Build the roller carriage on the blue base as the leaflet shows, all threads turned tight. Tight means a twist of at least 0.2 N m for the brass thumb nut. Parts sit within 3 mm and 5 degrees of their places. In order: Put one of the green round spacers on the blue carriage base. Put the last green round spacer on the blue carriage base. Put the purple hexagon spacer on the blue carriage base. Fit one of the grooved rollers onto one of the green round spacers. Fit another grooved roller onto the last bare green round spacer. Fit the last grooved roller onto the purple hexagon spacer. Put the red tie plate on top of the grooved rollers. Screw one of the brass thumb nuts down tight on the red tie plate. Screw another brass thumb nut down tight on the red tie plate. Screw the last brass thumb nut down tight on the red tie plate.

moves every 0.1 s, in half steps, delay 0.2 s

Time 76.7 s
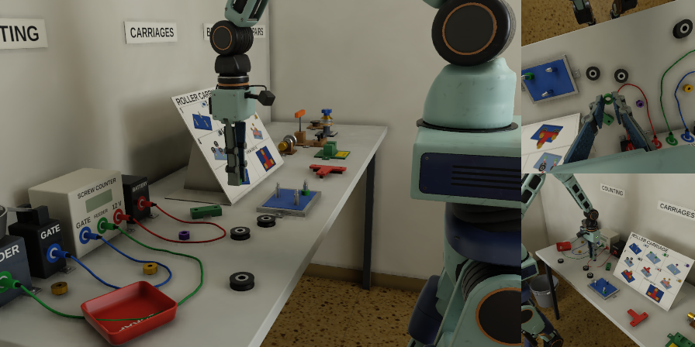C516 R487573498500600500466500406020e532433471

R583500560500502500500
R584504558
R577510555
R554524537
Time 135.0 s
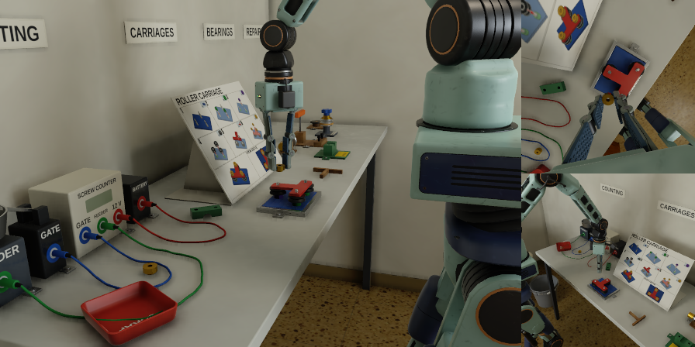C516 R511573524500600500590500543024e560436498

R560530559500474500500
R542536541501484498500
R518534518503492499500
R505520504
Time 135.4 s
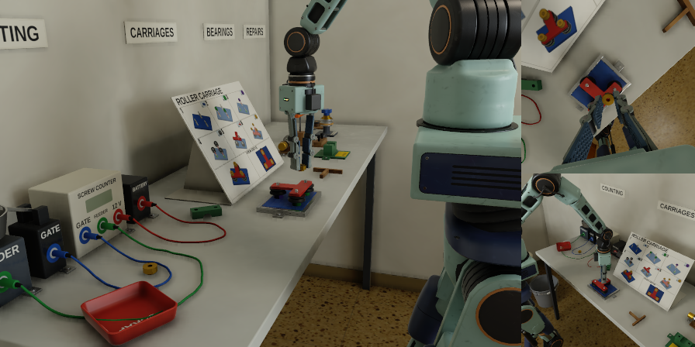C516 R524577537500600499579501562024e571441506

R500508500
R500500500
hold
hold
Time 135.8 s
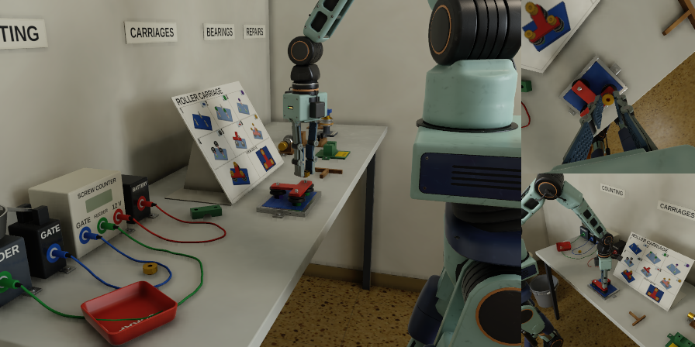C516 R525581539500600500577499564024e571444508

R503504503
R504508506
R505510504
R502508501
R500510500
R500510500500502500500
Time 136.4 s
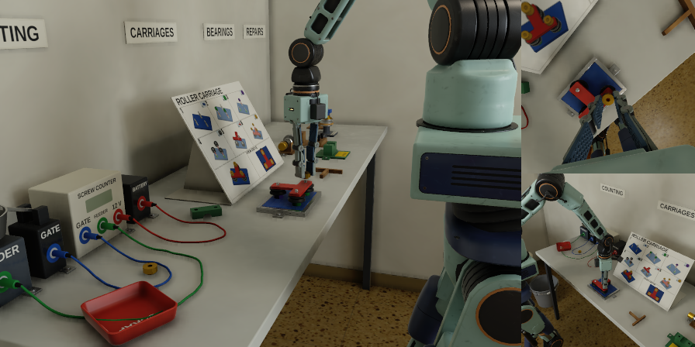C516 R526582540500600500577500563024e571445509

R500506500500512500500
R500504500500528500500
R500504500498560499500
R500504500498592499500
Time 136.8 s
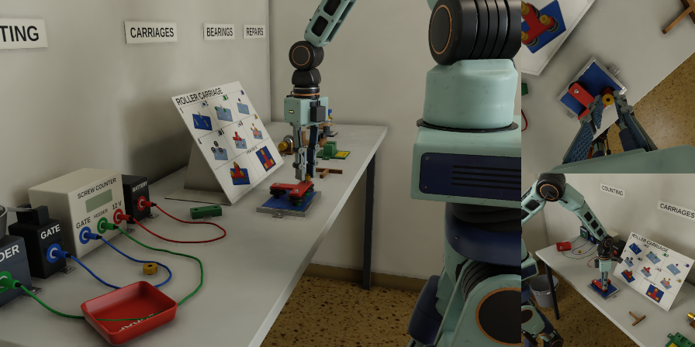C516 R526584540500600500579499561024e571445510

R502504501500606500500
R502504501500608500500
R502504501500608500500
R502504501498610499500
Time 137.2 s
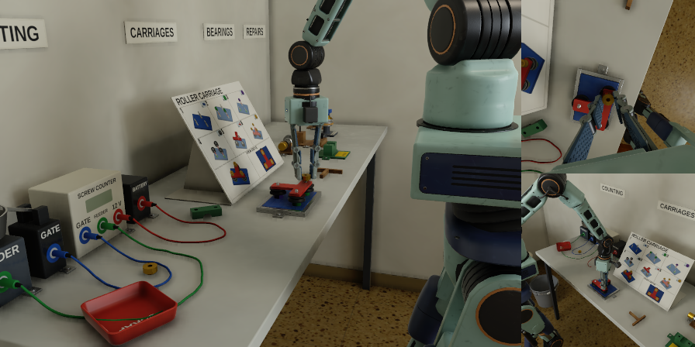C516 R525584539500600500600500506024e565443507

R504504502499610497500
R504506502501610498500
R504506502501610498500
R506506502499608497500
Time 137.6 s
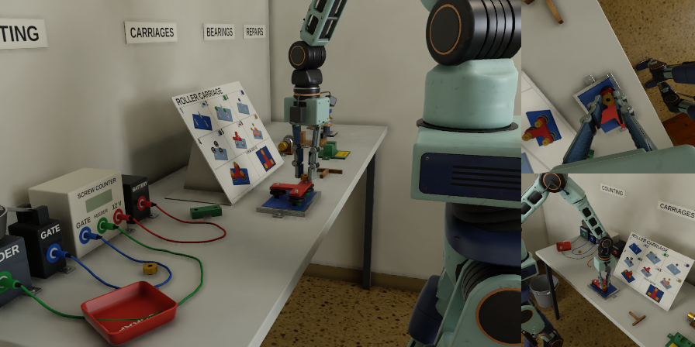C516 R525584539499600500574500432024e558441503

R506506502499610497500
R506506502501612498500
R506506502501610498500
R507506503499608497500
